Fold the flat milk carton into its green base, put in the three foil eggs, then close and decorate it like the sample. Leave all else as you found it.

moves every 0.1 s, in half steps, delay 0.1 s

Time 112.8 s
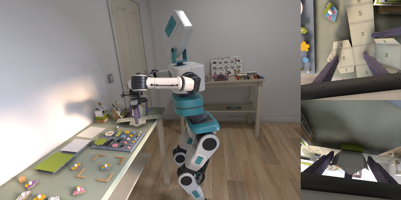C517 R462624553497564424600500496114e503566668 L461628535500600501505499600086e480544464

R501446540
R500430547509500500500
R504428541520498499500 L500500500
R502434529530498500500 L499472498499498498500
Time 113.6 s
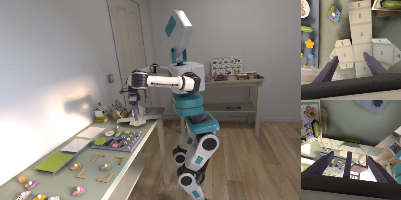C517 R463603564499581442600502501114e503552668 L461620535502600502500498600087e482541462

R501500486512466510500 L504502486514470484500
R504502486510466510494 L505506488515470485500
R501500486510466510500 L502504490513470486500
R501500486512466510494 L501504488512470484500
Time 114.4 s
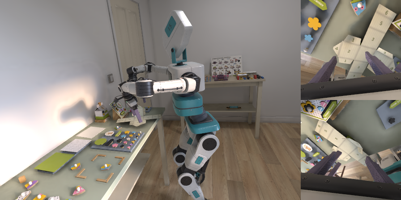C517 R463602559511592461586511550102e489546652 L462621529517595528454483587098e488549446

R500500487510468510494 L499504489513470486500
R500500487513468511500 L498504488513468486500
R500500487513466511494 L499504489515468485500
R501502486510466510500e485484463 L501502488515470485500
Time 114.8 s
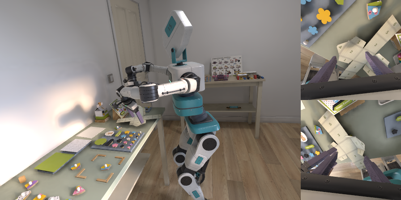C517 R464602556512595472569512571090e485544644 L462622527519589541433482572098e492553439

R500502487510466510494 L501502488512472484500
R501500488512466510500 L499502489512470484500
R500500487512466510494 L496504488515470485500
R500500487510466510500 L495504487515470485500
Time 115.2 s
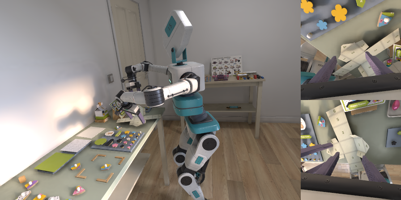C517 R464602553510598483548510587078e481541635 L462622525518582554416484553098e498557432

R498500488510468510494 L498502488513470486500
R498498488510468510500 L499502489513470486500
R499502485510466510494 L498502488512470484500
R497522486510468510500 L495502487514470484500
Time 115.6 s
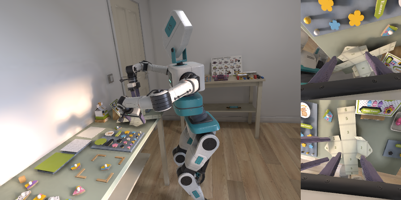C517 R464602550506600493523505597066e479539627 L461623522513574566405489531098e506560426

R497546490509474509494 L495504487513470486500
R499576494506484506500 L497514490511476487500
R501596497501494502494e490540494 L499526494509482491500
R501590502e492536498 L497538499504490495500e504510495
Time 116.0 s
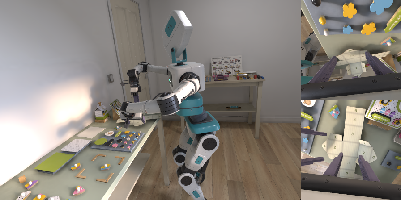C517 R463612548500600500504500600054e477542622 L460624519505566575400498509098e512563421

R500570500500502500494 L498542501e494512506
R500544500 L500528500500500500500e494510506
R500526500500500500494 Le498502501
L500502500
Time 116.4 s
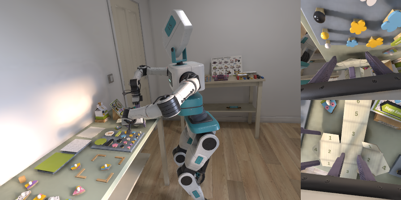C517 R463627548500600500504500600042e476548621 L460632519503564577400500504098e513566421

R500504500500500500494
hold
R501504502500500500494
hold
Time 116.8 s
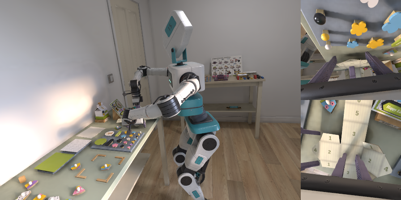C517 R463628548500600500504500600030e476549621 L460632519503564576400500504098e512565421

R499504503500500500494
hold
R500504500500500500494
hold
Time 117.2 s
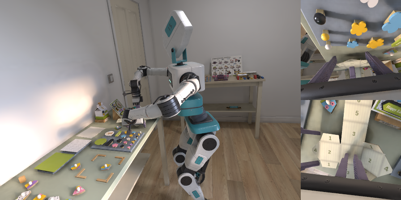C517 R463628548500600500504500600018e476549621 L460632519503564576400500504098e512565421

R500504500500500500496
hold
R500504500500500500497
hold
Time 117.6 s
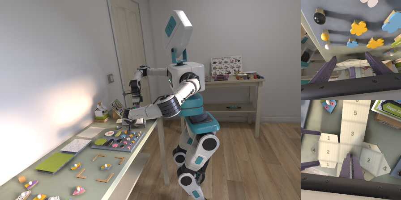C517 R463628548500600500504500600006e476549621 L460632519503564576400500504098e512565421

L501500502
L500500513
L501496527
L501480531
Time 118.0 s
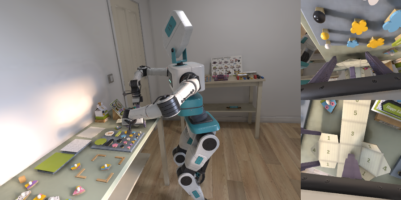C517 R463628548500600500504500600000e476549621 L460632520503564576400500504098e512565422

R500504500 L503464530
L502460538
L501466545
L502480551
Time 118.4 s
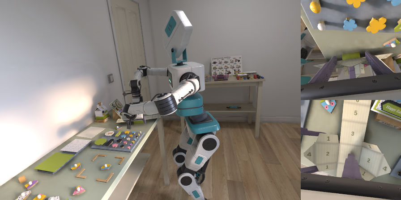C517 R463628548500600500504500600000e476549621 L461626527503565576400500504098e509563423

L502494555
L500504547
L500510534500500500494
L501508520
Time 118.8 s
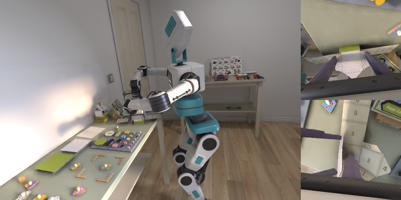C517 R463628548500600500504500600000e476549621 L461623538503565576400500505098e502562428

L501504511
L501502506
L500502504500500500494
hold
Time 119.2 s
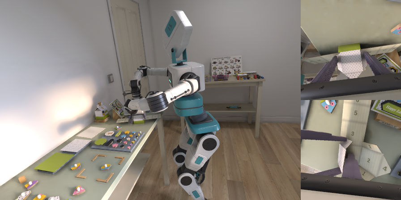C517 R463628548500600500504500600000e476549621 L461624541503565576400500504092e500562430

L499500503
L499500503500500500494
hold
L498500501500500500494
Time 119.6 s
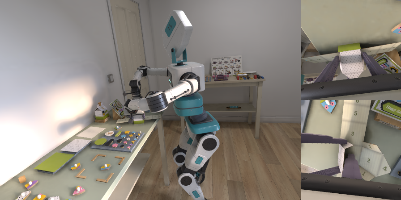C517 R463628548500600500504500600000e476549621 L461624542503565576400500504080e500562430

hold
L499500498500500500494
hold
L500502500500500500497
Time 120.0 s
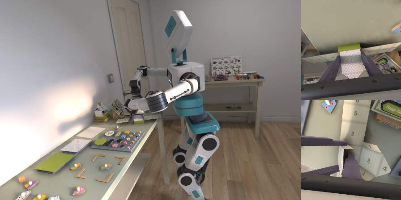C517 R463628548500600500504500600000e476549621 L461624542503565576400500505069e500562430

L500502500
L500502500500500500540
L500502500500500500540
L500502500500500500540
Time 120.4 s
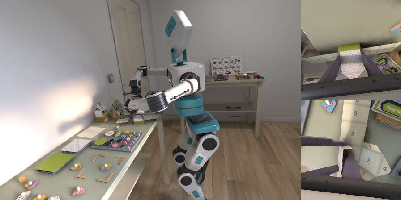C517 R463628548500600500504500600000e476549621 L461624542503565576400500504067e500562430

L500500500500500500538
hold
L498500501
hold
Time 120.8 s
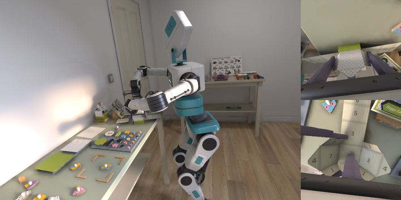C517 R463628548500600500504500600000e476549621 L461624542503565576400500505107e500562430

hold
L500502496
R500500500 L498506476
R500494500 L498514454
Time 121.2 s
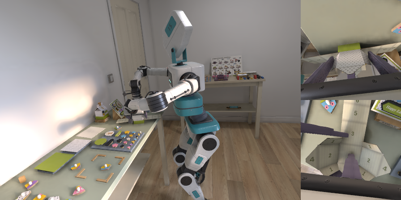C517 R463628548500600500504500600000e476549621 L461624541503565576400500505115e500562430

L497530456
R500496500500500500540 L499542473
R500498500500500500540 L501534488
R500498500500500500540
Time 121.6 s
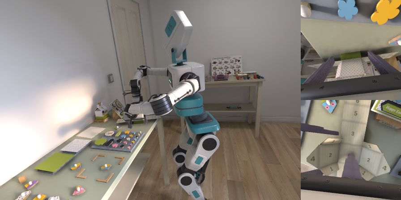C517 R463628548500600500504500600000e476549621 L461630533503564576400500505115e505565427

R500500500500500500540
R500500500500500500538
L500500500
L500500500500500500494
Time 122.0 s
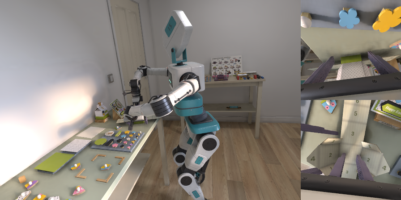C517 R463627548500600500504500600041e476548621 L461632533503565576400500504115e505566427

hold
hold
hold
hold
L500500500500500500494
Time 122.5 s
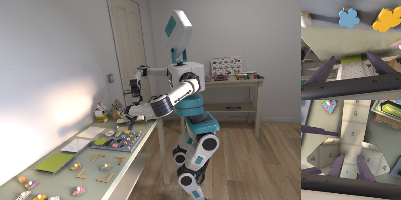C517 R463627548500600500504500600041e476548621 L461632533503565576400500504109e505566427

hold
L500500500500500500494
hold
L500500500500500500494
